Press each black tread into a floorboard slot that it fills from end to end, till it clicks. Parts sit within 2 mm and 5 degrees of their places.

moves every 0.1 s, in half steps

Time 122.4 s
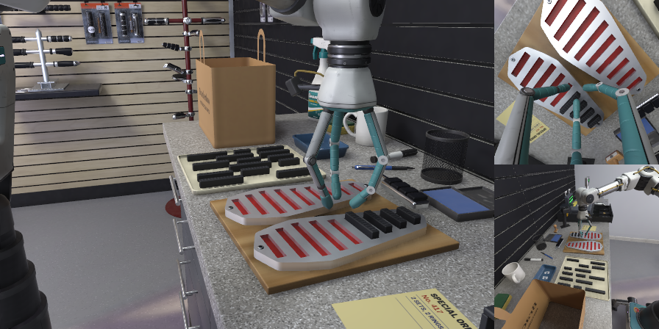C519 R531564404500600500585500553031t500478700i518511700m481511699e456476353

R406496602500436500500t500501500e496488502
R404496606500434500500e498488506
R404496606500432502500e504490514
R404498606500432502500e508494518
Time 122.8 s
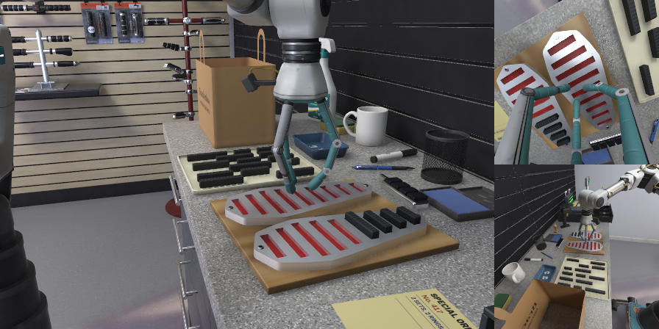C519 R517564420501600499561500580030t500479700i518511700m481511699e455473354

R404498604500432502500e510492524
R404500604502432502500e512492528
R404498604502432500500e513490536
R404498604502434500500
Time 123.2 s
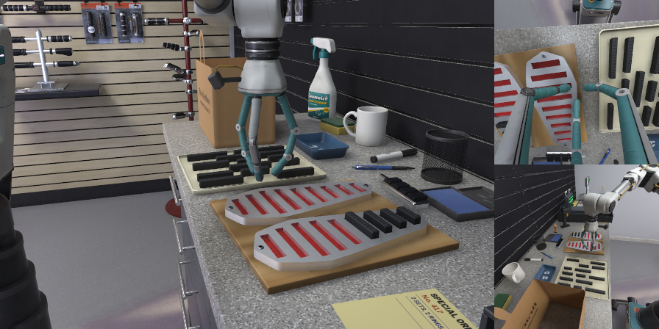C519 R504564434500600500532500595030t500479700i518511700m481511699e456471359

R404498606500434500500
R404498604500434502500
R410500598500438502500e521496554
R421502587500444502500e519496554
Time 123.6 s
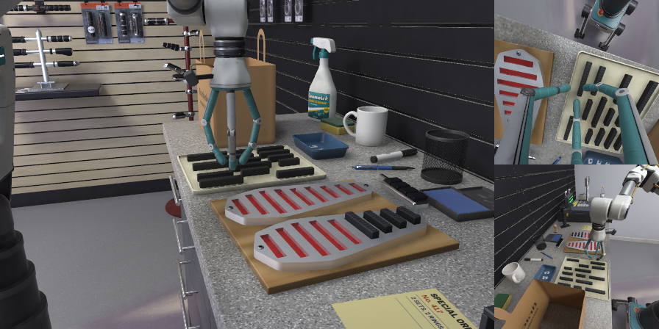C519 R490564450500600500497500600030t500479700i518511700m481511699e459470367

R435508571500454500500
R449514555502466500500
R465520537502478500500
R480522522502486500500
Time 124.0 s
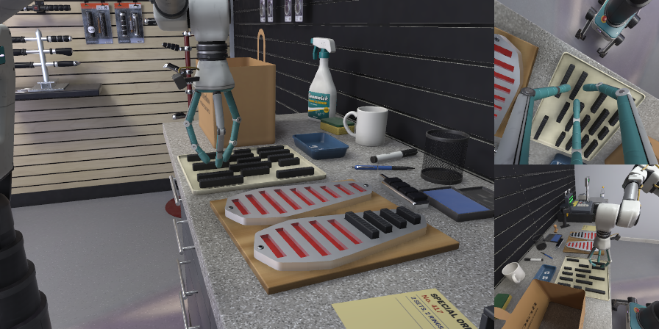C519 R481567460500600500475500597030t500479700i518511700m481511699e462470374

R488518512
hold
hold
hold
R498500502
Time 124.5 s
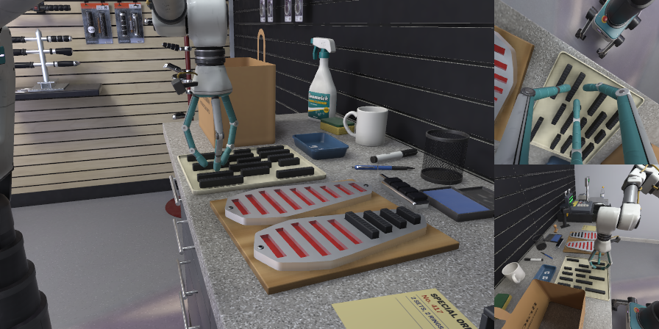C519 R480569461500600500473500596030t500479700i518511700m481511699e463471375

hold
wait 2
R498508502
R496518500
R496524500
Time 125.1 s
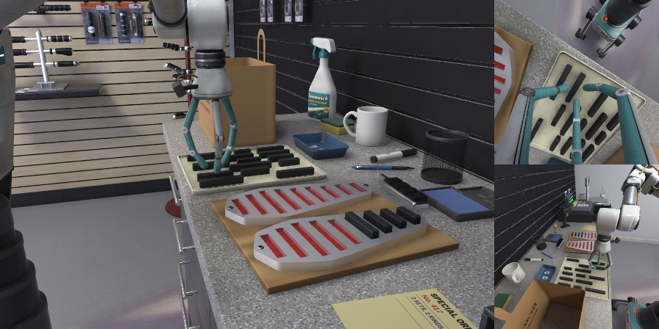C519 R480570461500600500473500596030t500479700i518511700m481511699e463472375

R496524500
R498516502
R498510502
hold
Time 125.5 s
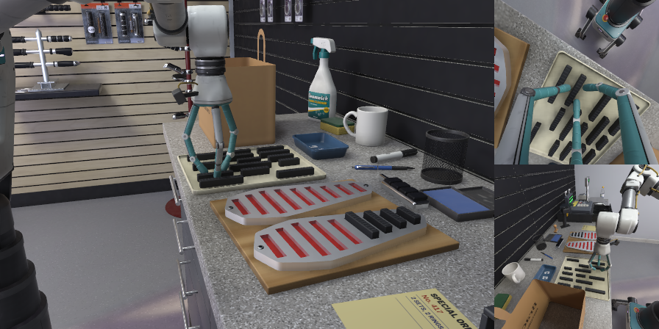C519 R480573461500600500473500596030t500479700i518511700m481511699e464473375

hold
hold
hold
Rt500510500i493495500m507496500
hold
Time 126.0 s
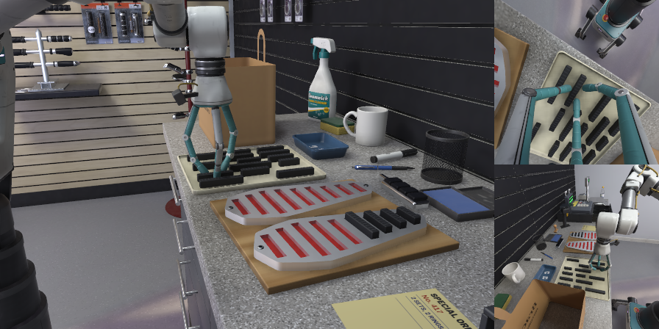C519 R480573461500600500473500596027t500481700i517510700m482510699e464474375

Ri494496500
Rt500506499i496497500m504497500
Rt500509498i494496499m506495499
Rt500512496i493494497m508493498
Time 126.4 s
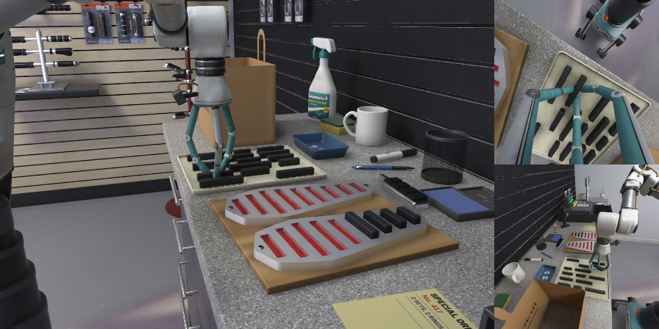C519 R480573461500600500473500596016t500487701i512508701m488508700e464474375

Rt500514495i492493496m509492497
Rt500515494i492491495m509490496
Rt500516494i492489495m509489495
hold
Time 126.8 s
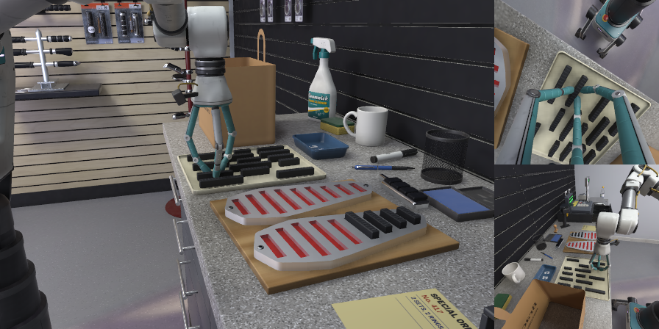C519 R480573461500600500473500596014t500488700i511509699m489508700e464474375

hold
R498480502e494488500
R500462500
R506444490500506500500
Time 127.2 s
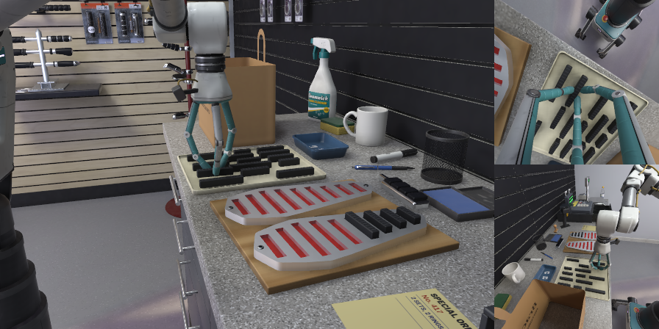C519 R480571461500600500473500596014t500488700i511509699m489508700e463472375

R516440476500514500500
R535450451498532500500
R555462427498546500500e475490444
R572478405498560500500e473498434
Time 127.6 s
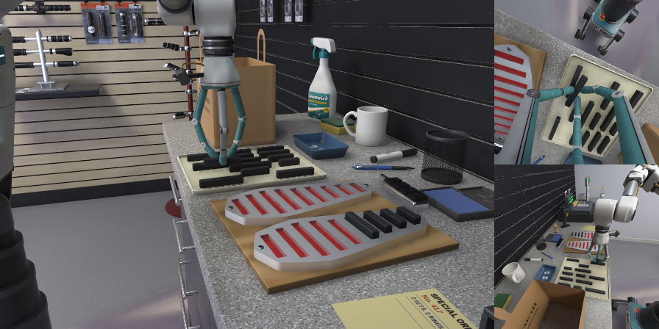C519 R486563453500600500490500599014t500488700i511509699m489508700e460469369

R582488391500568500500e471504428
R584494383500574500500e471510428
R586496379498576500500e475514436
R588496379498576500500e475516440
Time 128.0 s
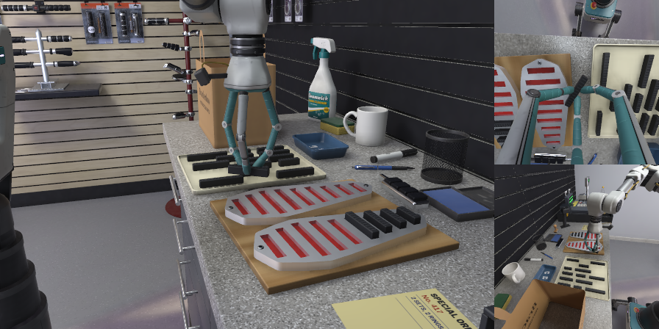C519 R499562435500600500528500596014t500488700i511509699m489508700e456470358

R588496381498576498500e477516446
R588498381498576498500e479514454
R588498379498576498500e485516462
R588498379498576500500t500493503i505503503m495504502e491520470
